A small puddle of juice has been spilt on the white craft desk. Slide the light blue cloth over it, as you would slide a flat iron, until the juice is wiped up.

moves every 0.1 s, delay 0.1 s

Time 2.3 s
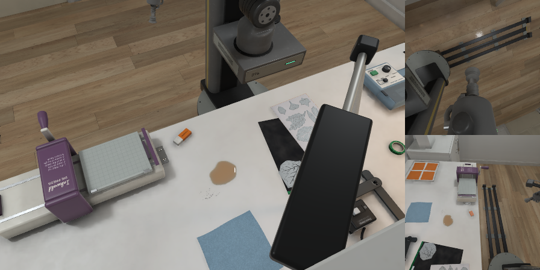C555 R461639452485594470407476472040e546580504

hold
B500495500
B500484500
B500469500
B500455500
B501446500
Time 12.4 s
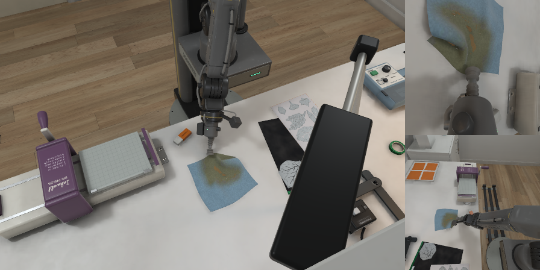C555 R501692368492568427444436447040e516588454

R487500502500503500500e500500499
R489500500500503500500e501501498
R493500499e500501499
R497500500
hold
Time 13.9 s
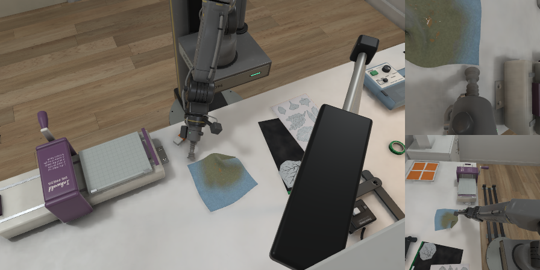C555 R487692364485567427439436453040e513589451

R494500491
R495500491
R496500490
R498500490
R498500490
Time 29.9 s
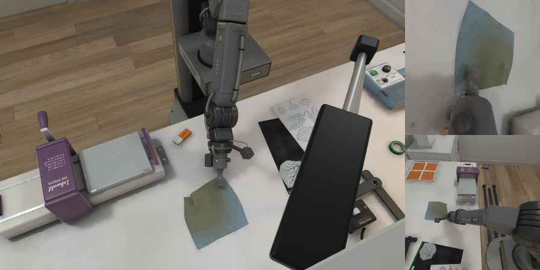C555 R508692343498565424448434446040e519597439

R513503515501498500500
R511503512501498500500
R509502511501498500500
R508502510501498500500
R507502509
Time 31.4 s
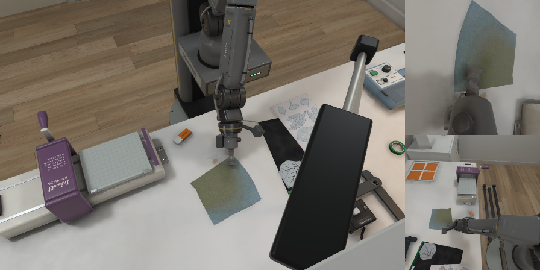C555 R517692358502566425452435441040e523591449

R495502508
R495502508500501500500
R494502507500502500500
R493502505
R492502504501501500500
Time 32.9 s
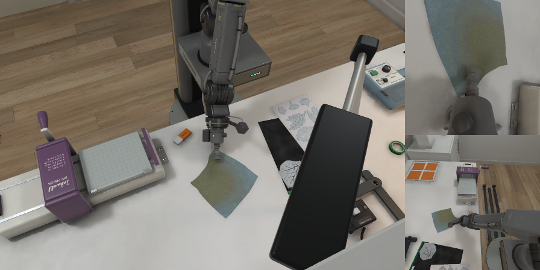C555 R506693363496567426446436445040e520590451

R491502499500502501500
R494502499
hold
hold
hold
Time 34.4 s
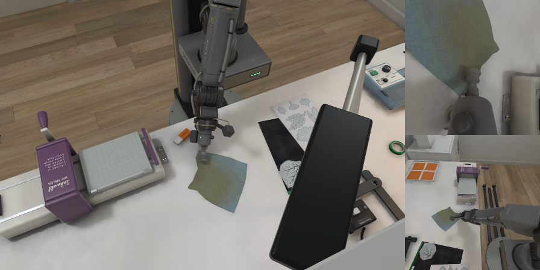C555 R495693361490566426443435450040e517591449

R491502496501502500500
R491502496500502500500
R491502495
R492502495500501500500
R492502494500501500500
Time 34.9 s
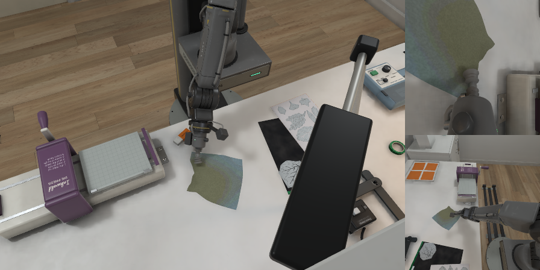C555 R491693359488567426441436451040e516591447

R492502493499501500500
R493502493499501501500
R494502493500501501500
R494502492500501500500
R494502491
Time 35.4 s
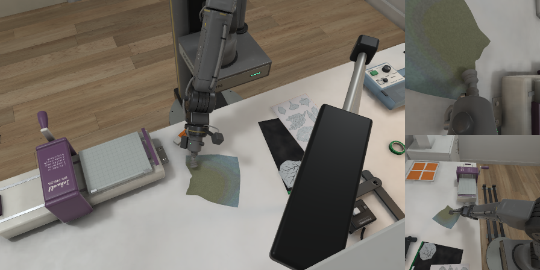C555 R488692356486566426440435453040e515593445

R495502491500501500500
R496502490
R496503489
R496503489499500500500
R497502488e502506491
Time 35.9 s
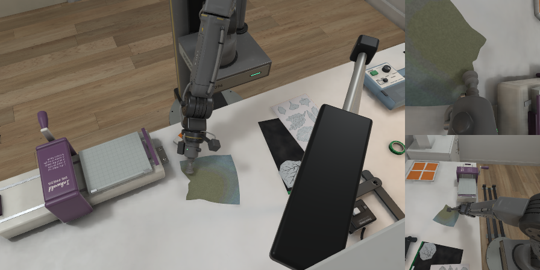C555 R486693351485566426440435454040e513595442

R498502487e503507491
R499503486e500507492
R500502486499500501500e498506492
R501502486e498506492
R501502486499499500500e499506492
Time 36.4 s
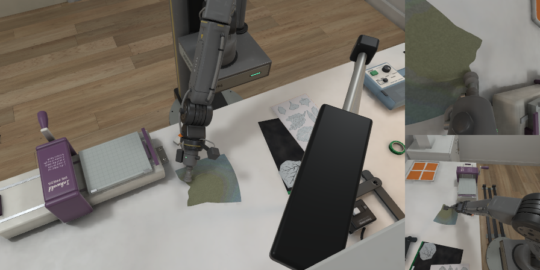C555 R485692344485565426440434454040e512597439

R500502486
R501503487
R501503487499499500500
R501502486
R501502486
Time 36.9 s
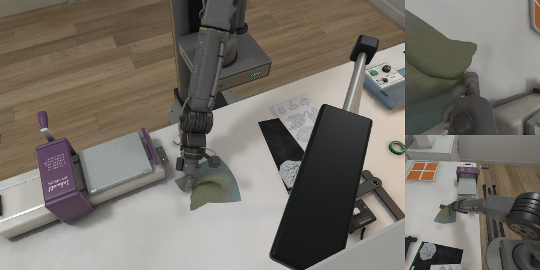C555 R485692338486564425441434454040e511600435

R502502486
R502503485499499500500
R502503484
R502502482499499500500
R502502480
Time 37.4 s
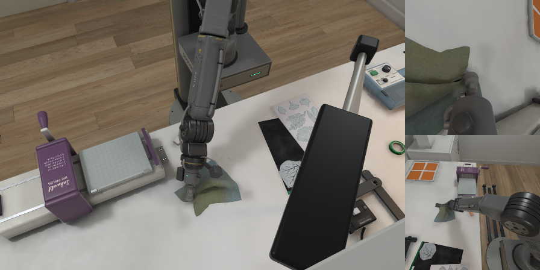C555 R486692330487564424441433454040e509603432

R503503477499499501500
R504503474499498501500
R505503471499498500500
R504503470
R505503470499499500500
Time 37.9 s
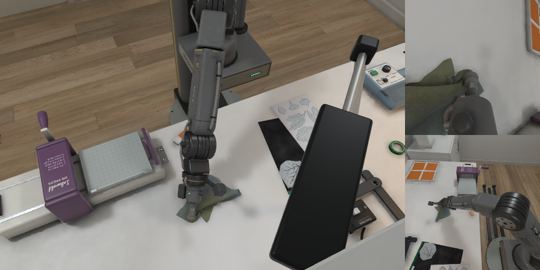C555 R488692317489563423443433453040e506610426

R506503470498498500500
R505503469
R505503470499499500500
R504504476499499500500
R503504482499499500500
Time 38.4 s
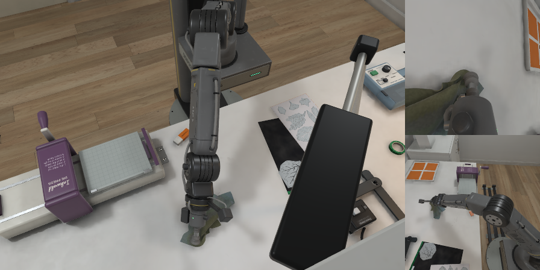C555 R491692301491561422444432453040e502622418

R502503489
hold
hold
hold
R500492500
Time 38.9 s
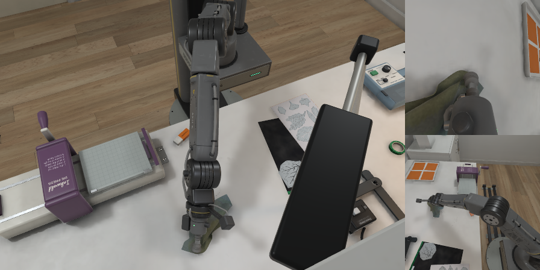C555 R491692298491561421444431453040e501626416

R500480502
R501468507
R501461514
R502460523501500500500
R503464531
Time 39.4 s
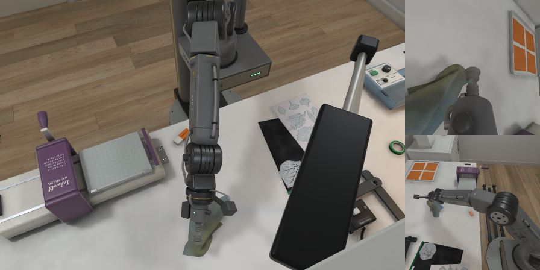C555 R492677303491561421444431453040e501618421

R504469537501500500500
R504474540502500500500
R504478543
R504482544502500500500
R504487544503500499500
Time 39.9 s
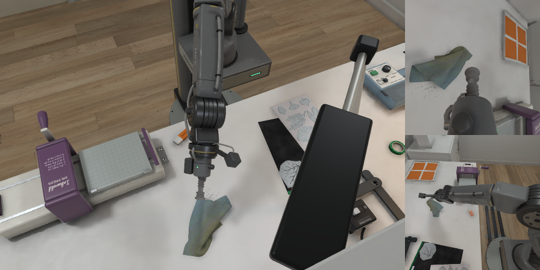C555 R494662324491562422444432452040e503597440

R505490541
R504493533502500500500
R503496524
R501499513
hold
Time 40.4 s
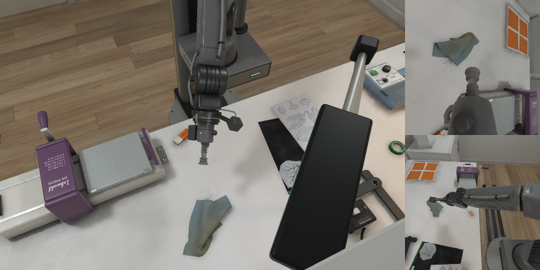C555 R496658342491565424444434450040e506587457

hold
hold
hold
hold
hold
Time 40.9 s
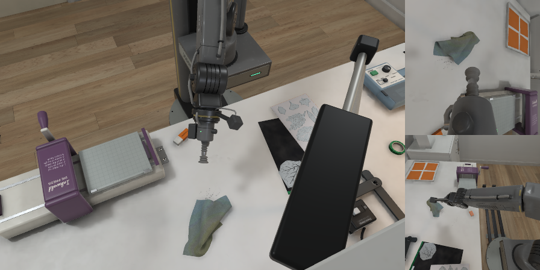C555 R496658342491565424444434450040e506587457

hold
hold
hold
hold
hold
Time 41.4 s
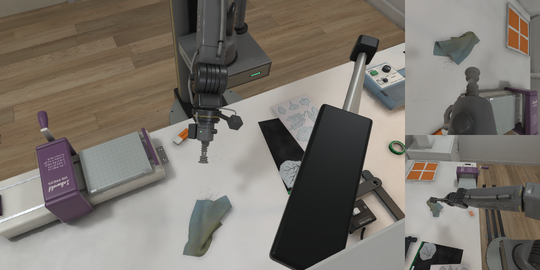C555 R496658342491565424444434450040e506587457

hold
hold
hold
hold
hold
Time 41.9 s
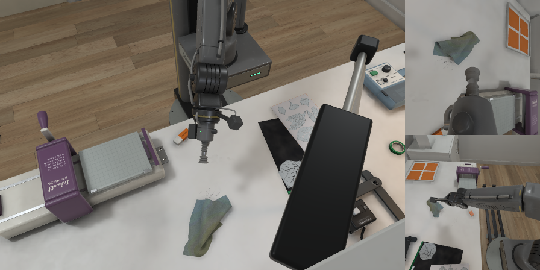C555 R496658342491565424444434450040e506587457

done
